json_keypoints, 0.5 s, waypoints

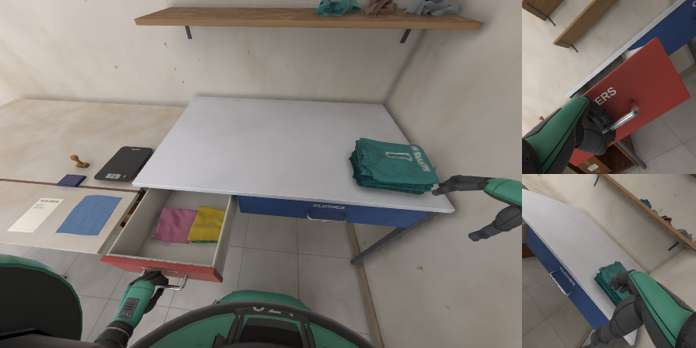R 335 -401 1004, 15 11 -98, 93 33 18, 88, tips 15 -5 125, 21 99 125, 4 98 125, -13 99 122, -28 99 105. L 167 328 711, 44 0 -90, -90 -2 -44, 0, tips 15 -41 122, 21 -50 123, 4 -51 121, -12 -56 120, -27 -59 109. Base. Head 6 46. Camera 108 8 1353, 64 7 -76, 10 -99 -1
{"right": {"points": [316.2, -413.6, 1122.3, 284.4, -418.6, 994.6, 384.8, -383.2, 1014.1], "thumb": [14.7, -4.8, 124.8], "index": [20.8, 98.5, 125.4], "middle": [4.1, 98.4, 125.3], "ring": [-12.6, 98.8, 121.5], "little": [-27.5, 98.6, 105.3]}, "left": {"points": [113.6, 327.4, 818.8, 157.8, 327.6, 706.8, 175.7, 328.0, 715.6], "thumb": [15.4, -41.4, 122.0], "index": [20.9, -50.2, 122.7], "middle": [4.1, -50.7, 121.4], "ring": [-12.5, -55.9, 119.9], "little": [-27.3, -58.9, 109.3]}, "base": [0.0, 0.0, 0.000], "head": [0.101, 0.799]}

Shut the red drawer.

{"right": {"points": [317.3, -414.0, 1121.3, 285.4, -419.0, 993.7, 385.6, -383.7, 1013.1], "thumb": [14.8, -4.7, 124.8], "index": [20.8, 98.7, 125.4], "middle": [4.1, 98.6, 125.3], "ring": [-12.6, 99.2, 121.5], "little": [-27.5, 98.8, 105.3]}, "left": {"points": [202.3, 328.5, 822.0, 249.8, 327.7, 711.3, 267.5, 328.0, 720.7], "thumb": [19.3, -66.5, 111.0], "index": [20.1, -41.7, 118.7], "middle": [4.1, -50.2, 121.1], "ring": [-12.5, -55.7, 119.8], "little": [-26.9, -57.8, 109.0]}, "base": [0.2, 0.0, 0.000]}
